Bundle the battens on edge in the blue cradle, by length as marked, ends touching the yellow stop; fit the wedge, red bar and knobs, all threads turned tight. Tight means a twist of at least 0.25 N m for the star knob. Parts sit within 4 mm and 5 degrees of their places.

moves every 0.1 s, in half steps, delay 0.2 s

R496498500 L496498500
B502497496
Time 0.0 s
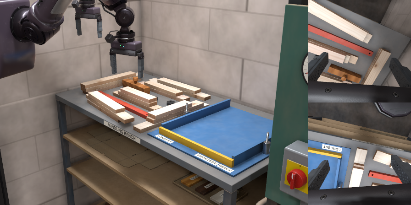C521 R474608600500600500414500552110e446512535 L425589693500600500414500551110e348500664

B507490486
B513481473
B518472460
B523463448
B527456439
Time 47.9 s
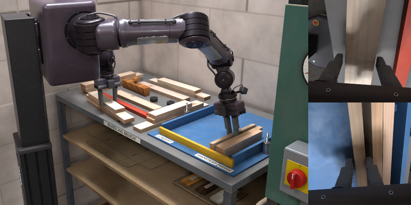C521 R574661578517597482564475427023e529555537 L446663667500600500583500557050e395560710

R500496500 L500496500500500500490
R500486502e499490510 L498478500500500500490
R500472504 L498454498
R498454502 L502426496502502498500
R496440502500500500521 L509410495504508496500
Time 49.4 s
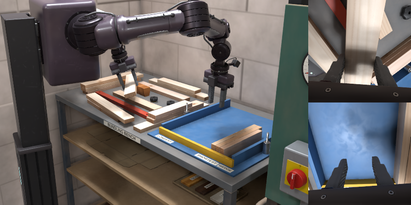C521 R557638605492599509566512426044e528547535 L477641661533594498594467496049e402554710

R450480573526500521500e500512514 L573488476493544475500
R450478571524500521500e502524514 L571488474491544475500
R448478571524500521500e502526514 L569488474491544477500
R450478569526500521500 L569488476488542479500
R450476571526500521500 L565488475486542480500
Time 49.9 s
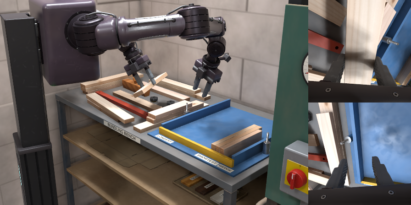C521 R542632625473591531560541432044e529551538 L498638655548584475575446462049e405556711

R450476569524500521500 L559488476486540482500
R450482567522500519500 L544490481487530487500
R453492561520500516500 L528492487491520491500
R458506550515500512500 L511496491
R466518536 L500498496
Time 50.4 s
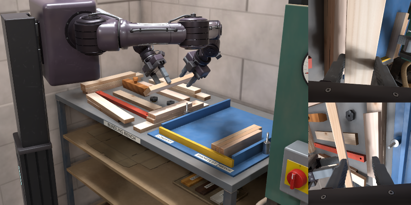C521 R529627645456575549550566444044e529560542 L514636649547572449549430447049e415558710

R475522523 L498498498500500498500
R484520514502500500500
R491510505
hold
hold
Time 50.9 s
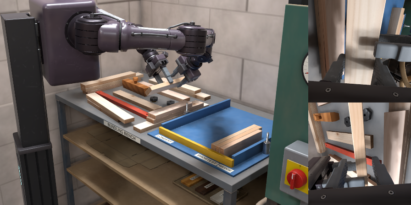C521 R522632654453571553547571447044e528565546 L515636649547570447546429447049e415558710

hold
R498498498500500500471
hold
hold
hold
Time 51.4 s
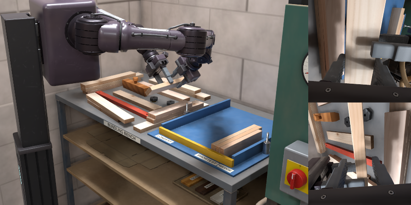C521 R522632654453571553547571447044e528565546 L515636649547570447546429447049e415558710

hold
hold
hold
hold
L498500496500500500523
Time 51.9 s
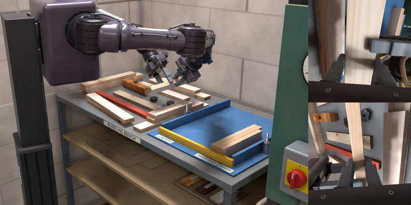C521 R522633654453571553547570447019e528565546 L515636649547570447546429447049e415558710

R496498498500500500494
hold
hold
hold
hold
L498496500
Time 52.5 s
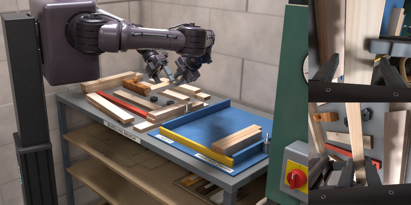C521 R522633654453571552547570447019e528565547 L515636649547570447546429447072e415558710

L489482509e492486503
R501498494 L477468524500498502500
R513500477494500495500 L465462546504490504500
R529504459489500489500 L456468566506480505500
R545508437482500484500 L457486576509466509500
R559512420476500479500 L461506578511456513487
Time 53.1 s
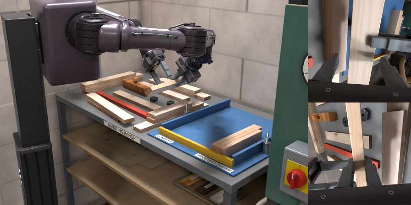C521 R524633651455574550549567445019e528563545 L509629657549572451551431449072e402555710

R568514413474500477500 L463514578510454515500
R571516409472500477500 L463516580508454515500
R569516407471500475500 L461514582506454515500
R569518409471500475500 L459514582506454517500
R567518409472500477500 L457514580506452517500
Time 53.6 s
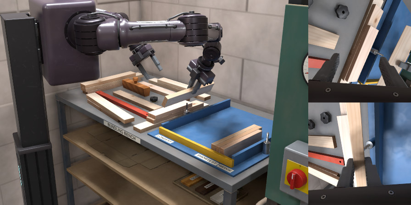C521 R542637629473591531560541432019e529553541 L498632680554582478576442471059e387557708

R569518407472500477500 L457514580504452519500
R571518407473500475500e497480508 L459514578502454518500
R569518409473500475500 L459514578500454518500
R566516413472500477500 L457512578498452516500
R559514420474500479500 L455512576496452516500
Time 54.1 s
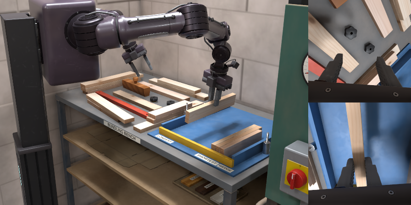C521 R562643604496600505566507425019e528547540 L486636703543590503590457508059e383557707

R545510439482500484500 L453512575496454518500
R531506457487500489500e499506508 L454512573494454517500e523490507
R515502475493500493500e499502508 L456514574492452515500
Re499502508 L458512574492452513500
L454512571490454515500
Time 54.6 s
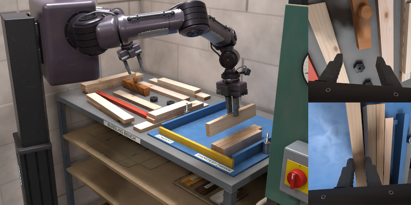C521 R576646588511598487565483426019e528547541 L473640725524596514582472550059e385556708

L454510571489454513500
L456510570487454511500
L456512568487454511500
L460510566487456509500
L463508560487458507500e552496506
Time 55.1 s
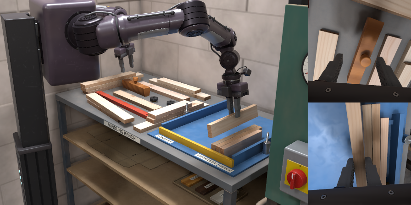C521 R576646588512598486565482426019e528547541 L461644746507599509553489584059e392556709

L471506545491468505500e548494503
L481504530494480503500
L489500513498490502500
hold
hold
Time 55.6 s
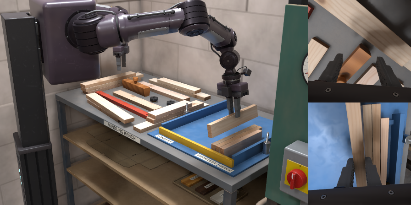C521 R576646588512598486565482426019e528546541 L453646759500600500526500597059e401555710

hold
R498514498498500498500
R496532498496500496500
R494548499495500493500
R494554497493500493500
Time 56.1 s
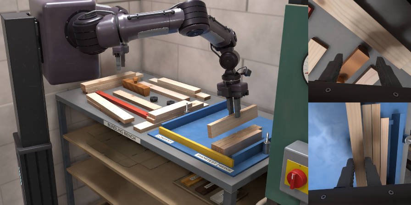C521 R576649588513598485565481427019e528548543 L453646759500600500526500597059e401555710

R494546497494500495500
R496530496
R495516489
R494506481
R492502479
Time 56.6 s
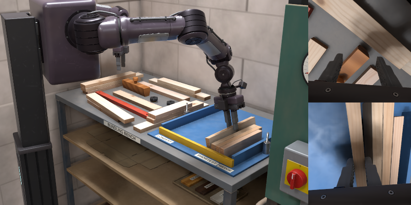C521 R575661588517597482564475427019e528555546 L453646759500600500526500597059e401555710

R492502481500500500510
R490504485498500500504 L498498498
R489500487
R491484491498500502500
R498464502
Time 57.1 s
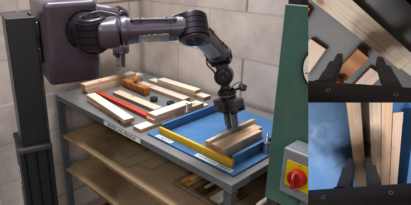C521 R574662585517597482564475427027e529554543 L453647760500600500526500597059e401555710

R497442506
R491428507502498502500
R468428517504494504500
R442440532507492507500
R425456542511490509500e495472493
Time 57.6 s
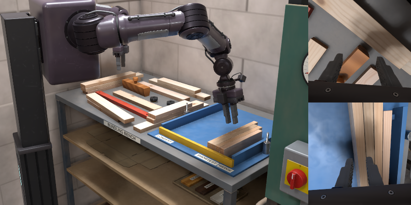C521 R572648586516597482565476428023e528545540 L453647759500600500526500597059e401555710

R416470547511486511500
R416476549511486513500
R418476549511486513500
R420478545511486513500
R427480540509488511500
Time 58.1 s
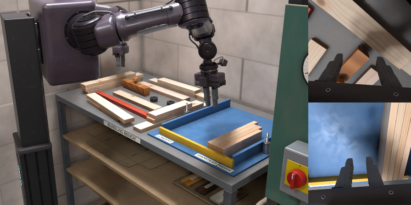C521 R550638599508599493575489435023e527540537 L453646759500600500526500597059e401556710

R442484530507492509500
R460488520505494507500
R479494510
hold
hold
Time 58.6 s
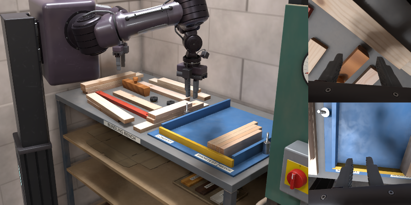C521 R535633608501600500581500441023e527540538 L453646759500600500526500597059e401556710

hold
B500500499
B500500493
B499501481
B498502467
B498503454
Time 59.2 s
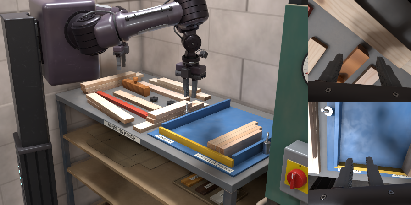C521 R535633607500600500580500440023e526540536 L456647759500600500527500596059e404556711

B498503444
B498504436
B497504431
B497504428
B497504429
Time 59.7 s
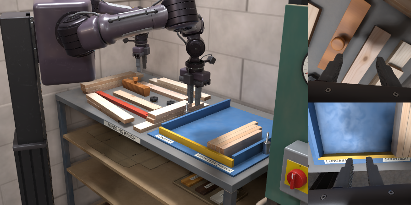C521 R537633582500600500566500425023e512540513 L490646747500600500546500589059e432556711

B497505431
B498504436
B498503445
B498502456
B499502468
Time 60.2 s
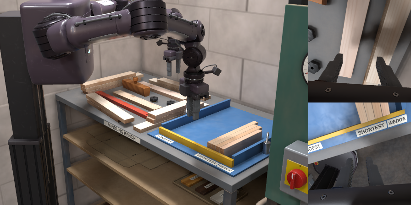C521 R532633552500600500544500410023e490540492 L530646723500600500568500573059e463556703

B499501480
hold
hold
hold
hold
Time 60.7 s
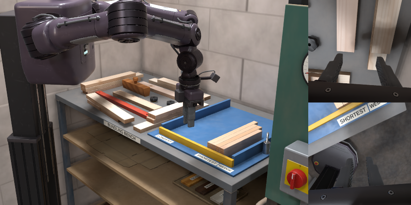C521 R528633542500600500536500407023e484540487 L541646713500600500574500567059e471556700

hold
hold
hold
hold
L496498500
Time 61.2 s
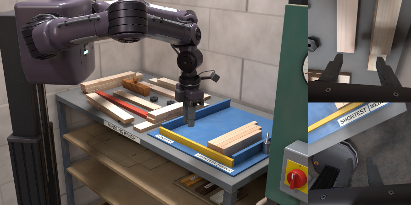C521 R528633542500600500536500407023e484540487 L541646713500600500574500567059e471556700

hold
hold
L495500511
L490504533
L483512561
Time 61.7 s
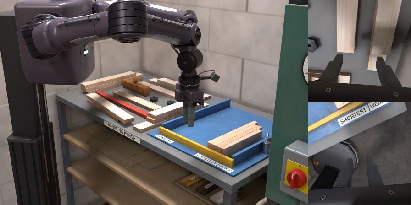C521 R528633542500600500536500407023e484540487 L541647714500600500574500567059e471556700

L479518584
L478526592
L480538586500498500500
L485550559
L493562523
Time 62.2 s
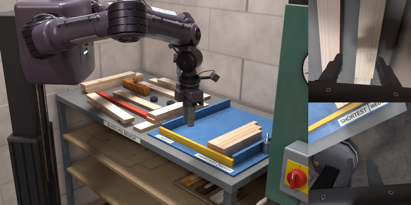C521 R528633542500600500536500407023e484540487 L536654736500600499573501568059e477561696

L494560503e526548469
L494544497502500498460
L494522497500500498460
L494506497500500500460
L494498495
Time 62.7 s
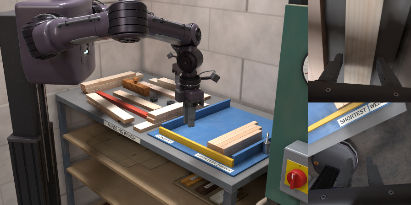C521 R528633542500600500536500407023e484540487 L536668740500600500573500568059e483572689

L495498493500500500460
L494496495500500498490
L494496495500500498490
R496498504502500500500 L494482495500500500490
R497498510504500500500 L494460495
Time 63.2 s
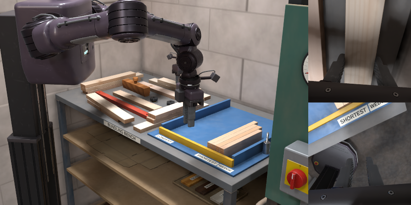C521 R528633542500600500536500407023e484540487 L535668740500600500574500568049e483572689

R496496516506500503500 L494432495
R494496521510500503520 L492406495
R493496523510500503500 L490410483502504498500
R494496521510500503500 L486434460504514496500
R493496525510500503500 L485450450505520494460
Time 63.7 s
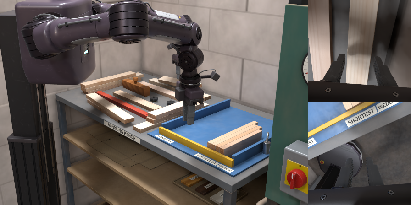C521 R528633547498600506536507407023e484541488 L535650739501600501574499567045e476559697

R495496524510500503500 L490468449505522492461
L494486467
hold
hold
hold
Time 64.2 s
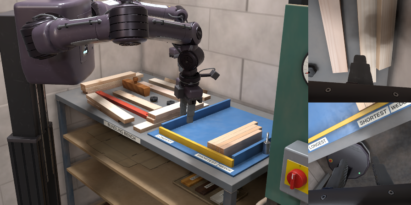C521 R527632552495599512536513408043e485542488 L534643730505600504582494556000e462556704

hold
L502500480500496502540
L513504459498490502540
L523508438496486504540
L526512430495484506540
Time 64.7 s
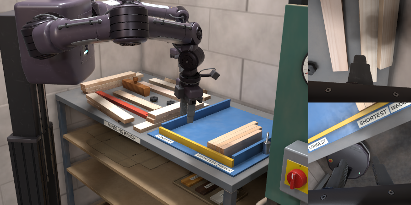C521 R527632552496599512536513408043e485542488 L535644726504600503580495559000e464556704

L521510440497488506540
L513506457498490504540
L502500478498494500534
L497498494
hold
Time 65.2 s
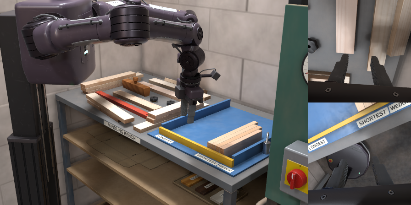C521 R528633552495599512536513408043e485542488 L541647713500600500574500568054e470556700

hold
L516506500
L536516502
L554526504500500502500
L562532507e601524411
